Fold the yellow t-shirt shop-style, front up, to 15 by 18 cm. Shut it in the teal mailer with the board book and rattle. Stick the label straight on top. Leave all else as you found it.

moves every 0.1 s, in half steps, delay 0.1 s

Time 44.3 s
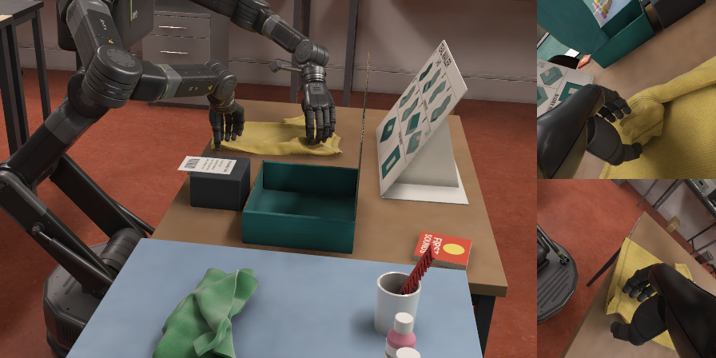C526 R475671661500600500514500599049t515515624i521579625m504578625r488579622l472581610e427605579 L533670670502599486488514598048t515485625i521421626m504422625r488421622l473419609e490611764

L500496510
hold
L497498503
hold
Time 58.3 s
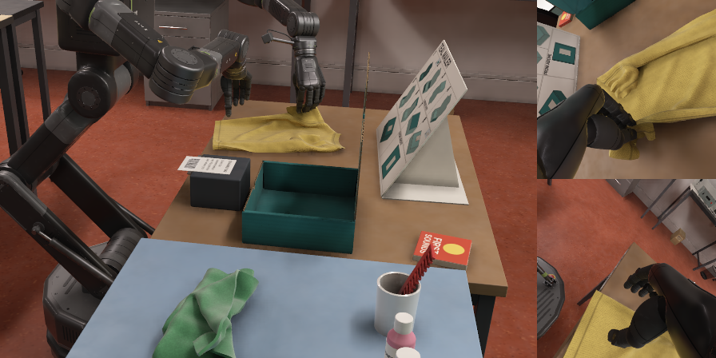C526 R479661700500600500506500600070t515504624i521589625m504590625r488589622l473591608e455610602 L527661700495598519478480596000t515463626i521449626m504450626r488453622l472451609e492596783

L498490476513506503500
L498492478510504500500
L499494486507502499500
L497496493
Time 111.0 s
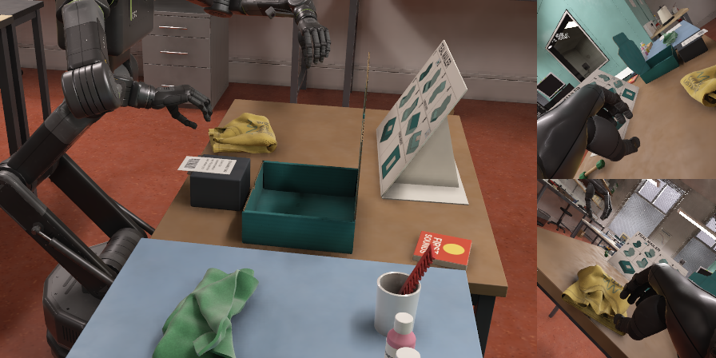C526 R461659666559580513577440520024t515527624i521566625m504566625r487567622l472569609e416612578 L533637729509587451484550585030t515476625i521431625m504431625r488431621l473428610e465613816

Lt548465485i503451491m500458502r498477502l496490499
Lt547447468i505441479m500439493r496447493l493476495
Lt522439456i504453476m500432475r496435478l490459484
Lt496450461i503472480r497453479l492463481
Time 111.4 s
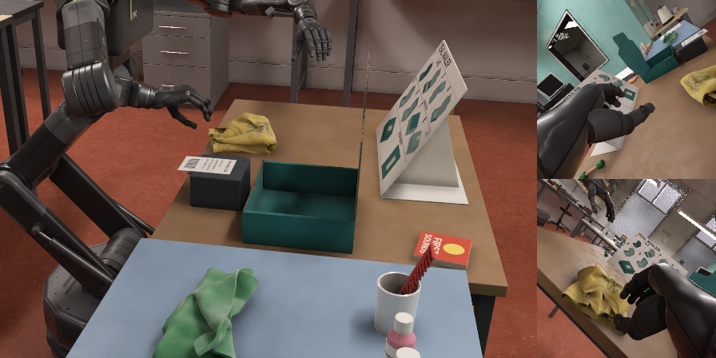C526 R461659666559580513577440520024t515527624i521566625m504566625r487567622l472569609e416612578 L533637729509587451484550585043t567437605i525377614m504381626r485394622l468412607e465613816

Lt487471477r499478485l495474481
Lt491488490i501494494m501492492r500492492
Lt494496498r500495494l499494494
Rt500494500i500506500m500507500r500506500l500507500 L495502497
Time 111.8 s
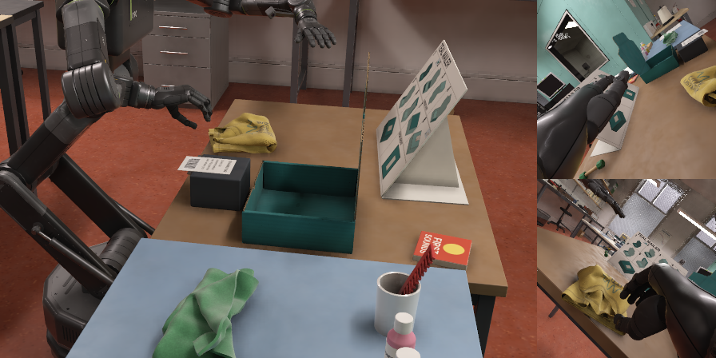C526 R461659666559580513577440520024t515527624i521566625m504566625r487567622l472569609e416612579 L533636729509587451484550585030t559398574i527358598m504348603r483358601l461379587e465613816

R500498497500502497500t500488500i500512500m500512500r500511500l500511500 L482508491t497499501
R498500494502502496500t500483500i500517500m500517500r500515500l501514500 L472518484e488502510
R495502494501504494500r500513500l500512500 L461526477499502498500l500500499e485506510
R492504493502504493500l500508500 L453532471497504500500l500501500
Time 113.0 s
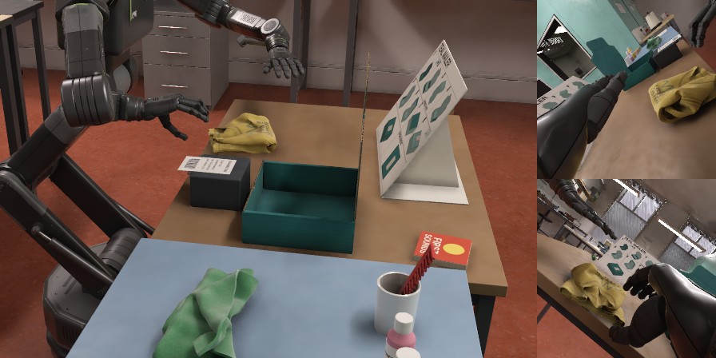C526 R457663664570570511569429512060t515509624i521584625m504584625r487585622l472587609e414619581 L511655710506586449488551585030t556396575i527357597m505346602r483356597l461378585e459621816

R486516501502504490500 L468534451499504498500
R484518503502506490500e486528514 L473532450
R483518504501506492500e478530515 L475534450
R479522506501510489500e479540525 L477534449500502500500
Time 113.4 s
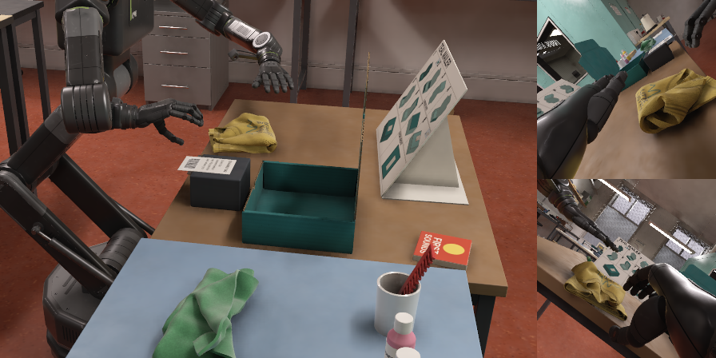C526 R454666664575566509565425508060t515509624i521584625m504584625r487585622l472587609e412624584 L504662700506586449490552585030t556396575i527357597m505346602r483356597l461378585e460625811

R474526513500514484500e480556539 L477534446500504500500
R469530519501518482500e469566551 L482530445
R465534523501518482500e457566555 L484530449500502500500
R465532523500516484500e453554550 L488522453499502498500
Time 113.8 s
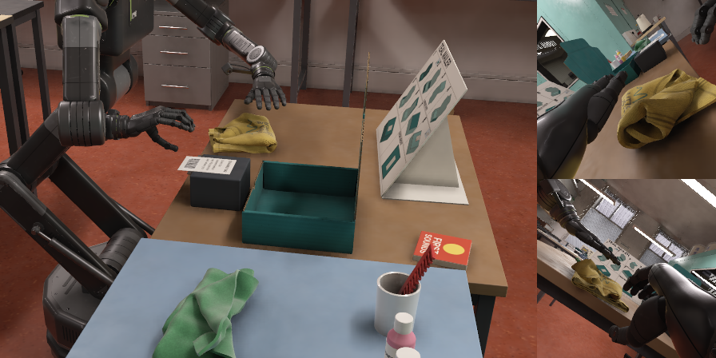C526 R449671667583556502556417501060t515509624i521584625m504584625r487585622l472587609e407634591 L500669689505586449492551585030t556396575i527357597m505346602r483356597l461378585e462631803

R472526520500512490500e456538541 L490520465500502500500
R483516514499508493500e466522528 L494512477500502500500
R494506505e483510511
L500500497
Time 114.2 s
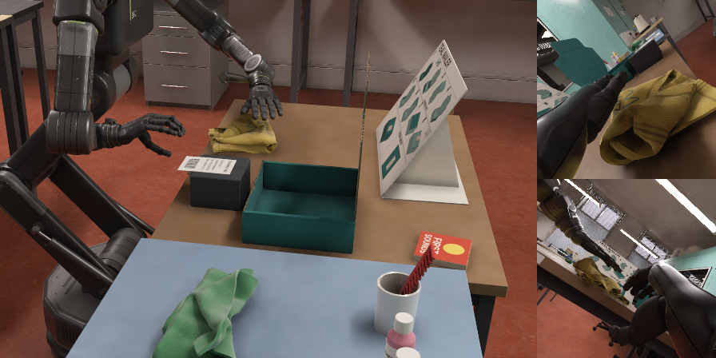C526 R443676670587550495550413497060t515509624i521584625m504584625r487585622l472587609e398643600 L498673682504586449493552585030t556396575i527357597m505346602r483356597l461378585e464634797

hold
hold
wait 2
L504500502
R503500500
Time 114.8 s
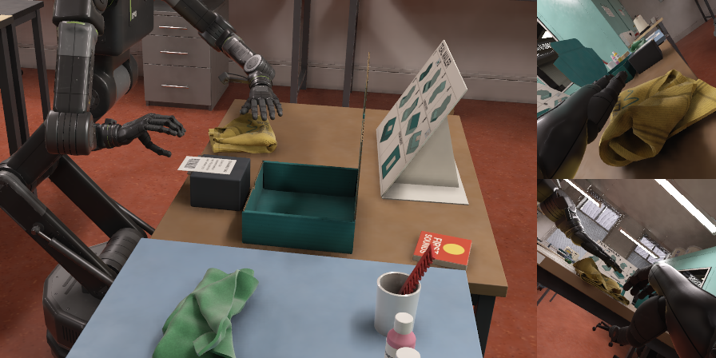C526 R443676670586550495550413497060t515509624i521584625m504584625r487585622l472587609e397643600 L498673682504586449493552585030t556396575i527357597m505346602r483356597l461378585e464634796

hold
hold
hold
L500502500
L499506498
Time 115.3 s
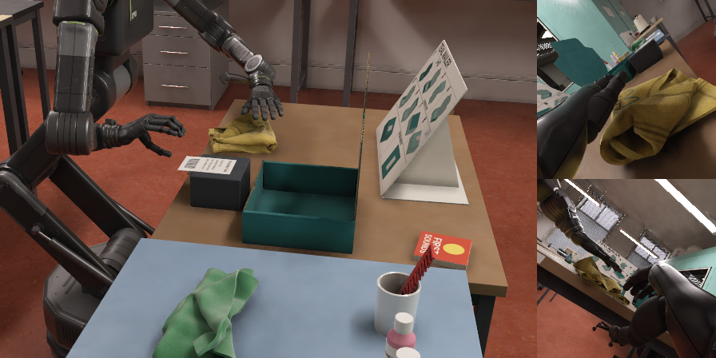C526 R444676670586550495550413497060t515509624i521584625m504584625r487585622l472587609e397643600 L498673682504586449493552585030t556396575i527357597m505346602r483356597l461378585e464634796

L496508495
L496508495
L495510497
L495510497
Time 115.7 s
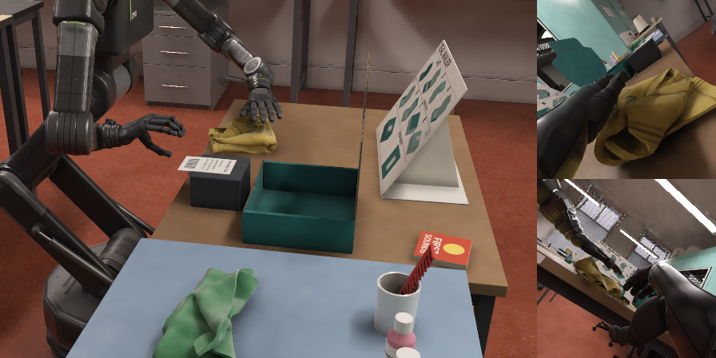C526 R444676670586550495550413497060t515509624i521584625m504584625r487585622l472587609e397643600 L498675681504586448493552585030t556396575i527357597m505346602r483356597l461378585e463635796

L495510497
L495510497
L495510497
L496508495
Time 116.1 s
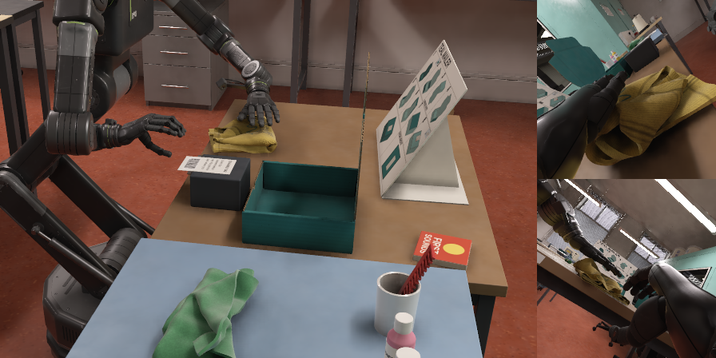C526 R444676670586550495550413497060t515509624i521584625m504584625r487585622l472587609e397643600 L496677681504586449493552585030t556396575i527357597m505346602r483356597l461378585e462636795

L496508495
L496508495
L495508497
L495508497
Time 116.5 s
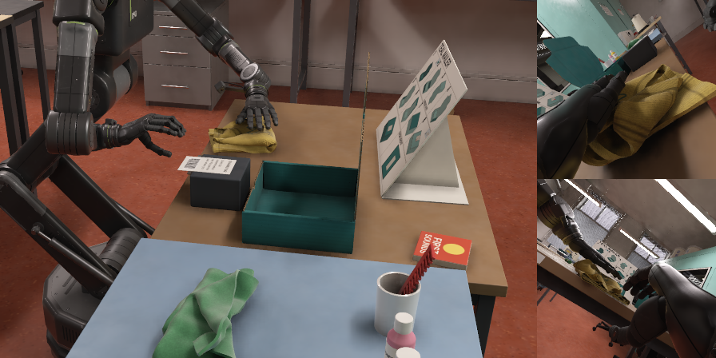C526 R444676670586550495550413497060t515509624i521584625m504584625r487585622l472587609e397643600 L495679680504586449493552585030t556396575i527357597m505346602r483356597l461378585e462637794

L495510497
L496510495
L496508495
L493508495
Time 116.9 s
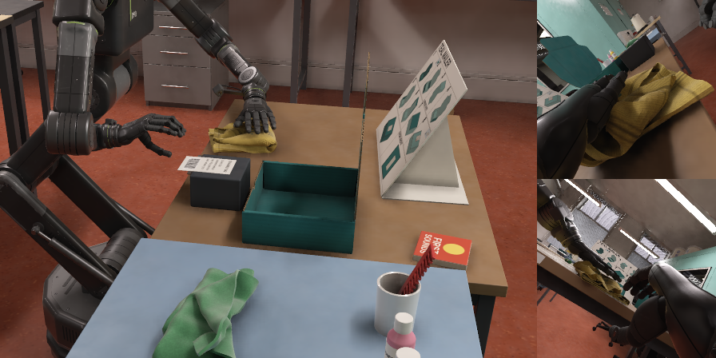C526 R444676670586550495550413497060t515509624i521584625m504584625r487585622l472587609e397643600 L494681679504586449493552585030t556396575i527357597m505346602r483356597l461378585e461638793

L493508495
L493508495
L495508497
L495510497
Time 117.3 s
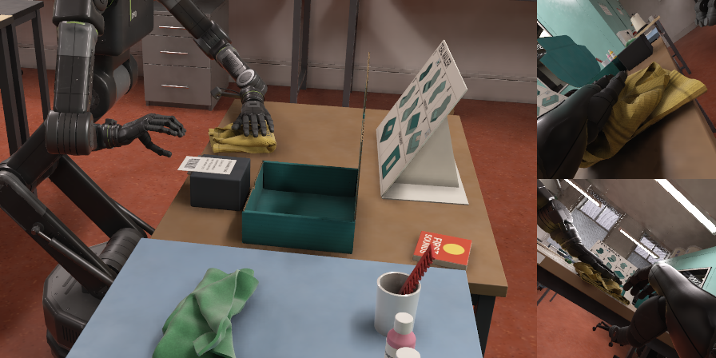C526 R444676670586550495550413497060t515509624i521584625m504584625r487585622l472587609e397643600 L493683678504586449493552585030t556396575i527357597m505346602r483356597l461378585e460639792

L497510497
L497510497
L497510500
L498512501
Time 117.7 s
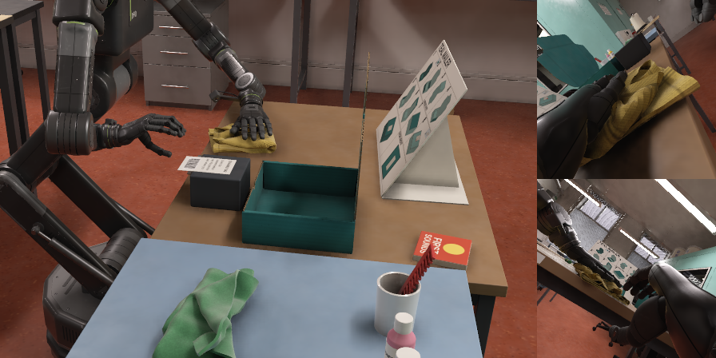C526 R444676670586550495550413497060t515509624i521584625m504584625r487585622l472587609e397643600 L492685677504586448493552585030t556396575i527357597m505346602r483355597l461378585e459640791

L500512500
L500512500
L500508500
hold
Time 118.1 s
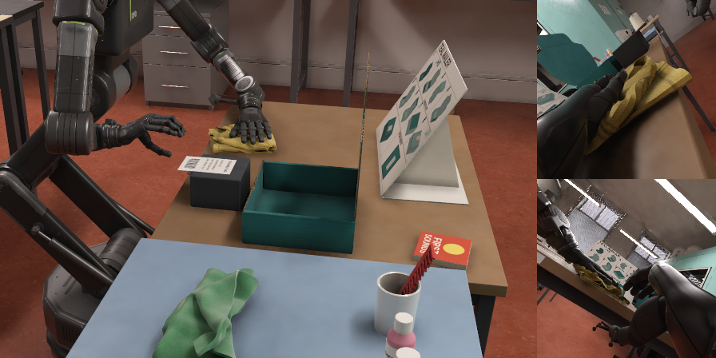C526 R444676670586550495550413497060t515509624i521584625m504584625r487585622l472587609e397643600 L491687677504586448493552585030t556396575i527357597m505346602r483355597l461378585e458642790

hold
hold
hold
Lt500500499
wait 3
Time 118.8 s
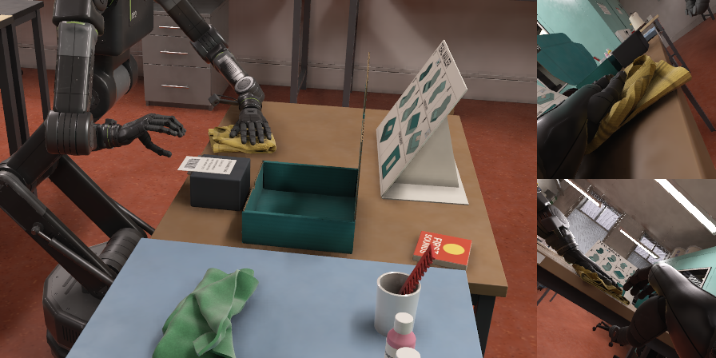C526 R444676670586550495550413497060t515509624i521584625m504584625r487585622l472587609e397643600 L491687677504586449493552585030t555396574i527357597m505346602r483355597l461378585e458642790

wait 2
L501504502501500502500
L501506502503500500500t501500501
L501508502504500502500
L501506502504500502500
L501506502506500501500
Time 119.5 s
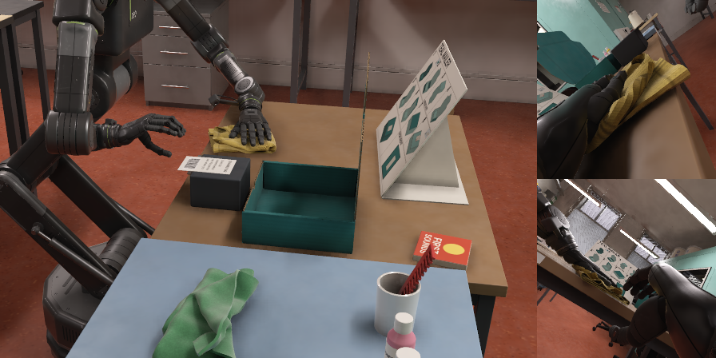C526 R444676670586550495550413497060t515509624i521584625m504584625r487585622l472587609e397643600 L491688677504586450493550586030t556396574i527356597m505346602r483355597l461378585e458642790

L501508502t499500500l499500500
L501508502503502500500r499500501
Li499501500
Li499501501l500500501
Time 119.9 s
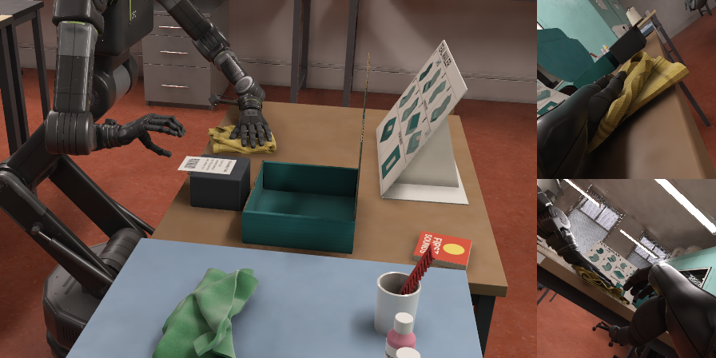C526 R444676670586550495550413497060t515509624i521584625m504584625r487585622l472587609e397643600 L491689678504588452494548587030t555396574i527356596m505346601r482354596l460377584e460641790

hold
hold
L500506500r500502501
Li500501501
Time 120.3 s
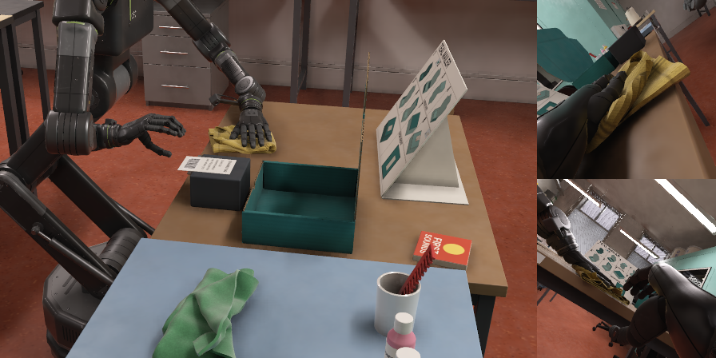C526 R444676670586550495550413497060t515509624i521584625m504584625r487585622l472587609e397643600 L491689678503588452494548588030t555396574i526356596m505346601r482354597l460377585e460641790

hold
Lr500501501l501501501
hold
Li501501501
Lt499500500r500501502
L497506500
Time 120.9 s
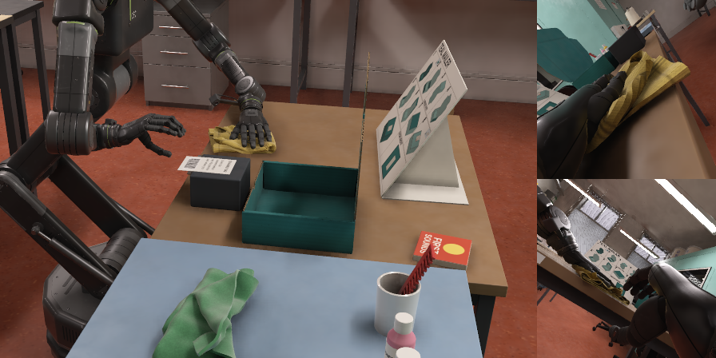C526 R444676670586550495550413497060t515509624i521584625m504584625r487585622l472587609e397643600 L491689678503588452494548588030t555396574i527357596m505346601r482355597l460377585e460641790

L492506499500504500500t498499500
L487504497500506500500i500501502
L483504495501508502500t498499500
L482506494503508500500r500502502
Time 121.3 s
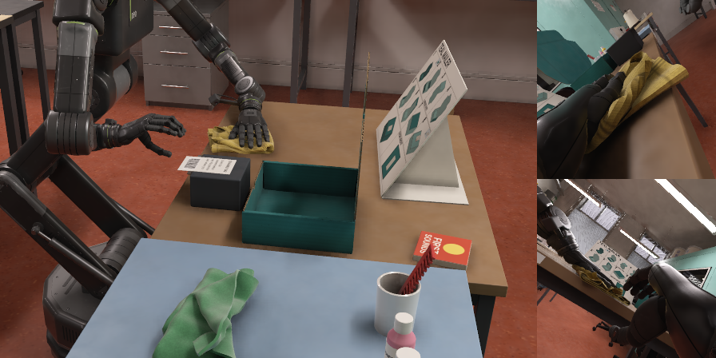C526 R444676670586550495550413497060t515509624i521584625m504584625r487585622l472587609e397643600 L490689677502588452496548588029t553395574i527356597m505346601r482355597l460377585e459641790

L482506494502510499500i500501501
L481504492500510500500
L479504494500510500500
L481506495501510502500
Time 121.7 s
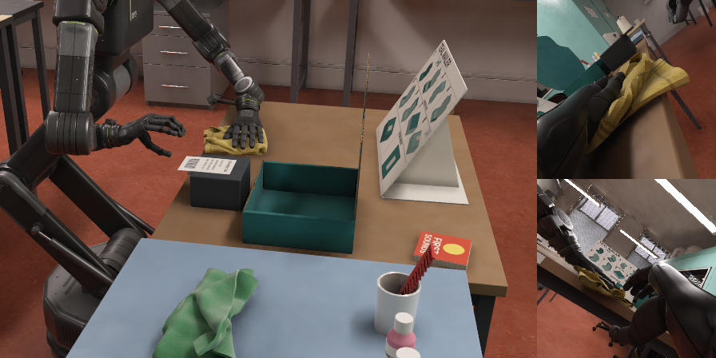C526 R444676670586550495550413497060t515509624i521584625m504584625r487585622l472587609e397643600 L486689676499588452501548588028t551395574i527357598m505346601r482356598l460377585e460641789

L482506494501510502500r501501501l500501500
L482504494500510500500i500500499
L482506494502510499500r501501501
L482506494502510499500
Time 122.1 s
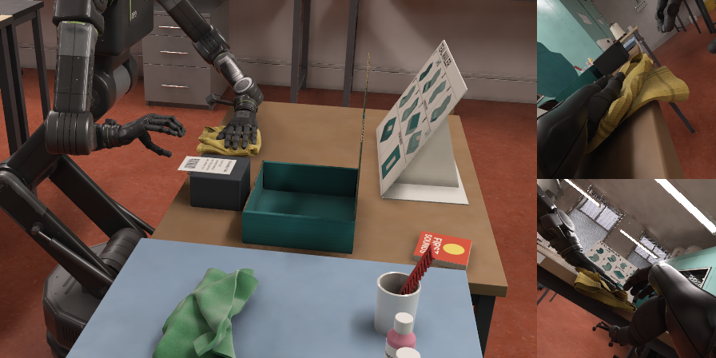C526 R444676670586550495550413497060t515509624i521584625m504584625r487585622l472587609e397643600 L483689675496588452507548587028t551395574i527357597m505346601r482356598l460378585e460642788

L485504494500510500500l500501501
L486504496501508502500t501501500l500501502
L490504498i500500501r500500501
hold
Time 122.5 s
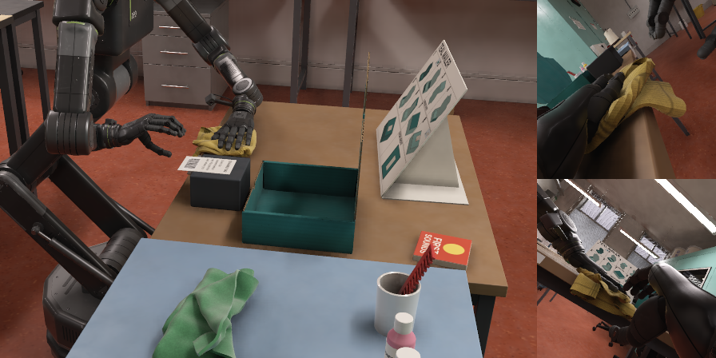C526 R444676670586550495550413497060t515509624i521584625m504584625r487585622l472587609e397643600 L480689674493588453512548587029t551395574i527357596m505346601r483356598l460378585e460642786

L497504500500502500500t499500500r500501500l500500501
Lt498499500
Lt500499500
Lt501500500r500501500
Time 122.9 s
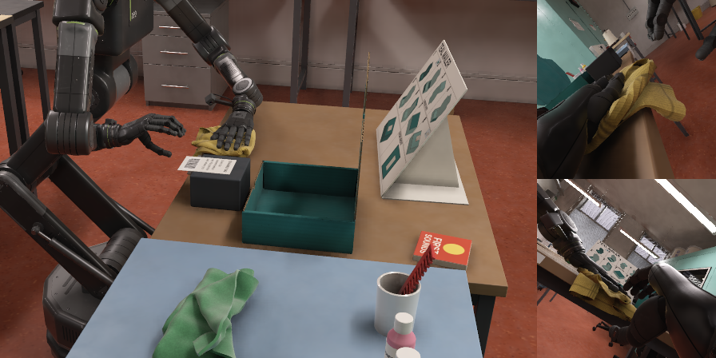C526 R444676670586550495550413497060t515509624i521584625m504584625r487585622l472587609e397643600 L480689673493588453513548587029t550395574i527356597m505346601r483356599l460377586e460642786

Lr500501500l500501500
L500506500i501501501r500501499l500500499
Lr500501498l500500499
Ll500501500
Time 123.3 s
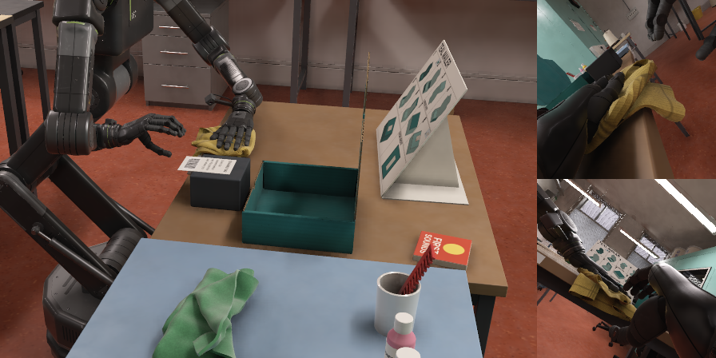C526 R444676670586550495550413497060t515509624i521584625m504584625r487585622l472587609e397643600 L480689673493588452513548587028t551395574i527357597m505346601r482357600l460379587e460642786

Lr500498494l500500499
Lr500497494l500500499
Lr500497496l500496494
Lr500497498l500496493
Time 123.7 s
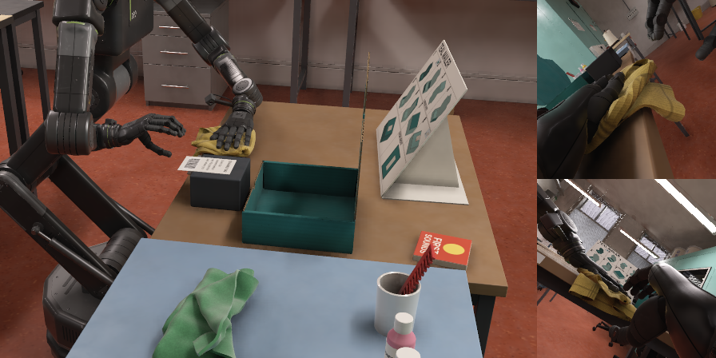C526 R444676670586550495550413497060t515509624i521584625m504584625r487585622l472587609e397643600 L480689673493588453513548587028t551395574i527357597m505346601r482354593l460380588e460642786

Lr500501504l500496492
Li499500500l500498495
Ll500498493
Ll499500500
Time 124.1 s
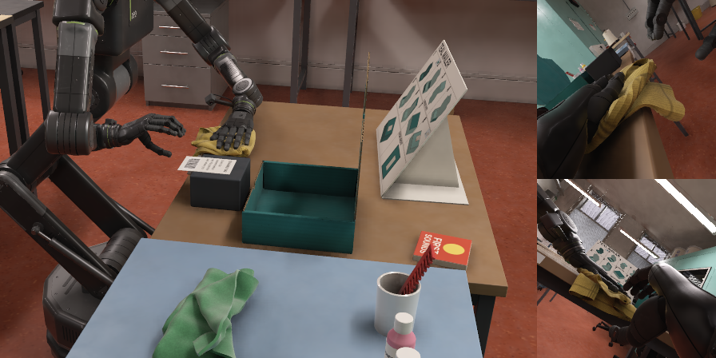C526 R444676670586550495550413497060t515509624i521584625m504584625r487585622l472587609e397643600 L480689673493588453513548587028t551395574i526357597m505346601r483354596l460376581e460642786

Lr500501502l500501503
Ll500502505
R505502503500502497500 L500494500i501500500r500502502l501502504
R512506506501502494500e494508512 L498480501
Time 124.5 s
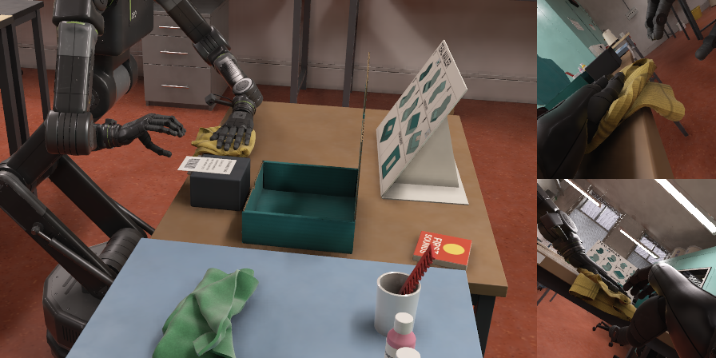C526 R444676670587550495550413497060t515509624i521584625m504584625r487585622l472587609e397643600 L480689673492588453513548587029t551395574i526356597m505346601r483354597l460376583e460642786

R519510511500504490500e487514518 L501464504502498499500
R524512514498504488500e483518527 L503448507t501500500
R525512516497506484500e484522534 L505440509t503501500r500499499
R526512513498506481500e483522537 L506438513500498500500t504501500
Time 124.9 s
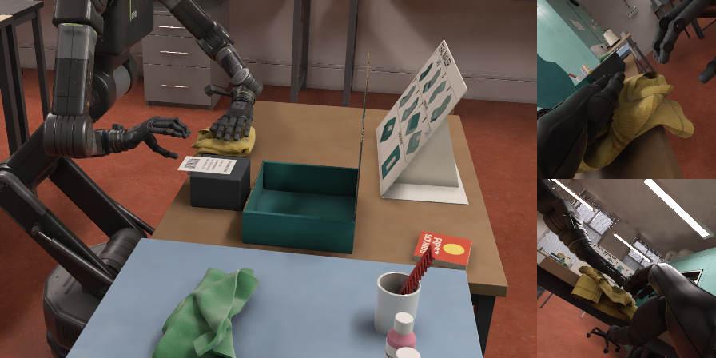C526 R448678672590543492543410496060t515509624i521584625m504584625r487585622l472587609e395646604 L480681674494588454512547588029t552395574i527357597m505346601r483356598l460377585e463639789

R522510511499506486500e485520533 L507440518500496500500
R518506509500504490500e490514523 L509446521502494499500
R515504506499504493500e497510518 L514450527503492500500
R513502503498502494500 L519452533501492502500
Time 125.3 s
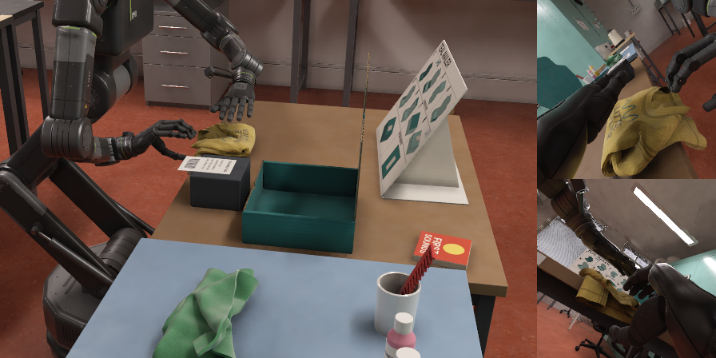C526 R452680674593534488533406496060t515509624i521584625m504584625r487585622l472587609e393650611 L481669678496589454510546588030t556396574i527357597m505346601r483355597l460377585e466633794

R511502504499502496500 L525454541501492502500
R510502502499502496500 L529456546503492500500
R510502502499502496500 L533460550502490499500
R510500502499502496500e495504509 L533462553500490500500
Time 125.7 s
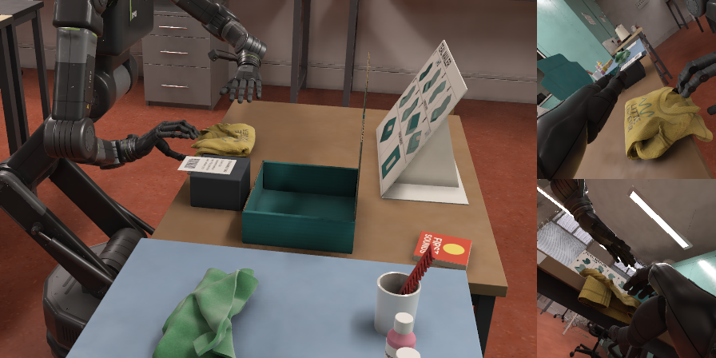C526 R454680674594530486530405496060t515509624i521584625m504584625r487585622l472587609e393651613 L486660687498589455504545589030t556396574i527357597m505346601r483355597l460377585e466627802

R510500502500502497500e488504510 L535464554501492502500
R508500501500502497500e488504510 L537466552503492500500
R507500499499502496500e493504508 L536470548503490500500
R509500498 L536472548503490500500
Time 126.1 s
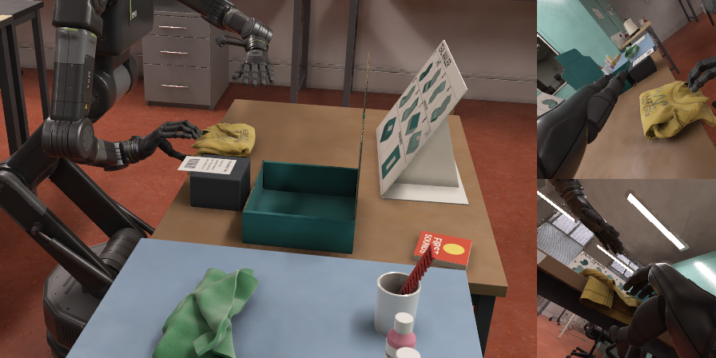C526 R456680675595527485527404496060t515509624i521584625m504584625r487585622l472587609e392652615 L493653698502590456498544590030t556396574i527357597m505346601r483355597l460377585e464621811

R512500498 L538474547506490501500
R513498497 L538474544506490501500
R513498497 L539474543504490502500
R512498496 L542478543506490501500
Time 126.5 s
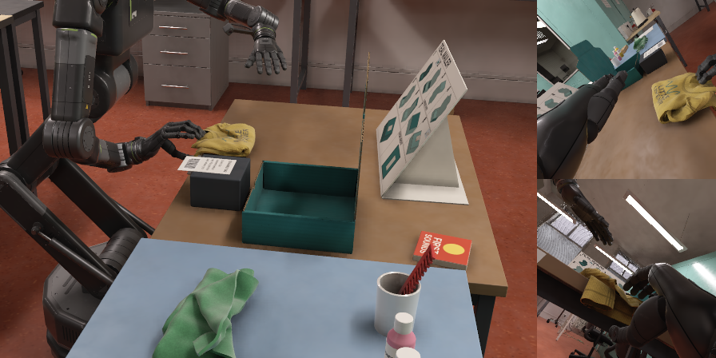C526 R458680674595526485526404496060t515509624i521584625m504584625r487585622l472587609e392653616 L501647708504591459491541591030t556396574i527357597m505346601r483355597l460377585e462615817

R513496497 L544478542506490501500
R513496497 L545478540506492501500
R513496497 L547480542506490501500
R512496496 L549484542506490501500
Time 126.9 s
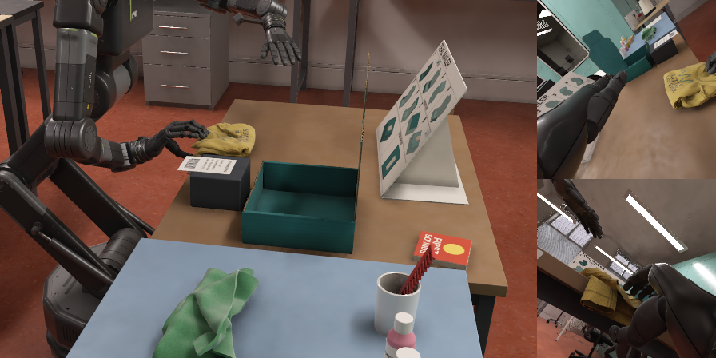C526 R461680674595526485526404496060t515509624i521584625m504584625r487585622l472587609e393653615 L510643718506592463485538591030t556396574i527357597m505346601r483355597l460377585e461610820

R512496496 L549484542506490501500e502478509
R513496497 L546486538504492502500
R512496498 L538490528503492500500
R509496498 L530494522503494500500
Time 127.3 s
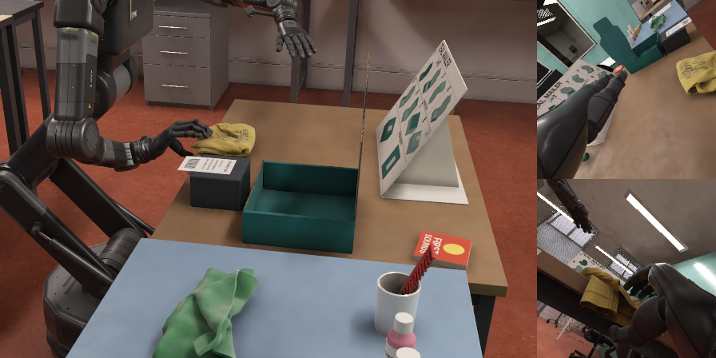C526 R463679674595526485526404496060t515509624i521584625m504584625r487585622l472587609e395652615 L521640727508594466478535591030t556396574i527357597m505346601r483355597l460377585e462606822

L518496513
hold
L502498499
hold
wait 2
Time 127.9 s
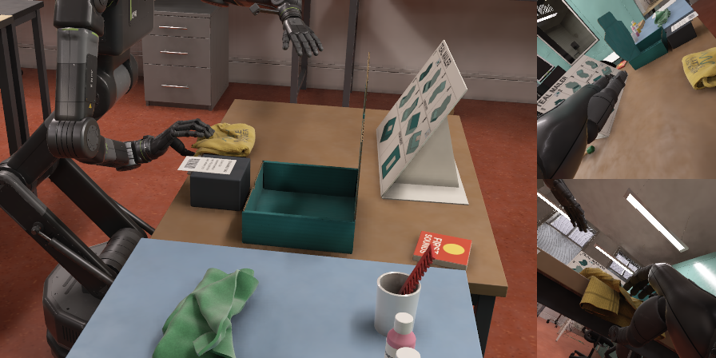C526 R464679674595526485526404496060t515509624i521584625m504584625r487585622l472587609e395652615 L523639729509594467477534591030t556396574i527357597m505346601r483355597l460377585e462606822

hold
hold
L500500497
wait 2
R500494497t500503500i500499500m500499500r500499500l500499500
R500490497t500509500i500493500m500494500r500494500l500494500
R500490497502500499500t500514500i500488500m500488500r500488500l500488500
R500492497i500488500m500488500r500488499l500489500
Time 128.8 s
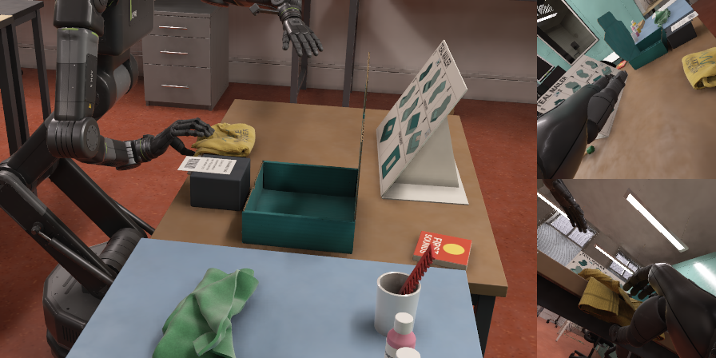C526 R464678673595526485526404496056t515512624i521583625m504583625r487583622l472585609e395652614 L523639729509594467477534591030t556396574i527357597m505346601r483355597l460377585e462606822

R502492499t500510500i500488500m500488500r500487499l500489500
R502492499t500509500i500488500m500489500r500487500l500489500
R502492499t500509500i500488500m500489500r500488500l500488500
R500492497t500510500i500494500m500495500r500495500l500495500
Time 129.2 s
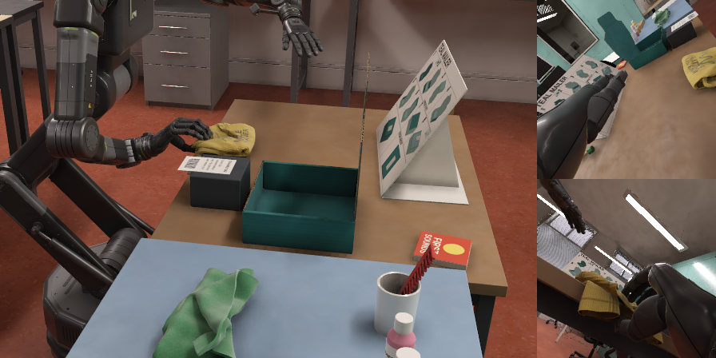C526 R464676673595526485526403495029t515523624i521567626m504568625r487567621l472570610e395652614 L523639729509594467477534591030t556396574i527357597m505346601r483355597l460377585e462606822

R500494497t500504500i500496500m500495500r500497500l500495500
R499496498t500504500
R497496500t500502499m501500500r500497500l500496500
R493496501t501516495i500491497m500497498r500493500l500494500
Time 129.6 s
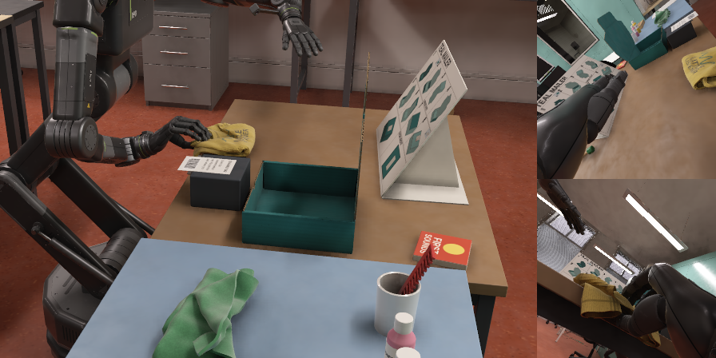C526 R463675673595526485526403495015t515530625i521560626m504560625r487561622l472562610e394651613 L523639729509594467477534591030t556396574i527357597m505346601r483355597l460377585e462606822

R493496501t503527489i499485494m500494497l500494500
R492496499t503525490m500493497
R492496499t502516494i499490496m500496499
R490498500t502513495i500491497
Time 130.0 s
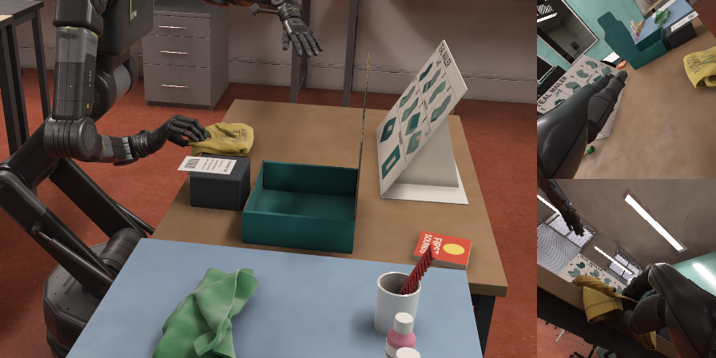C526 R462675674595526485526403495001t516540622i521555624m504556623r487554622l472556610e394651613 L523639729509594467477534591030t556396574i527357597m505346601r483355597l460377585e462606822

Rt501510497i500492498m500498500r500499500
Rt501506498i500493498m500499500r500498500l501499500
R504500499t500503500i500495499l501498500
R509500498t500502500i500496499m500499500r500498500
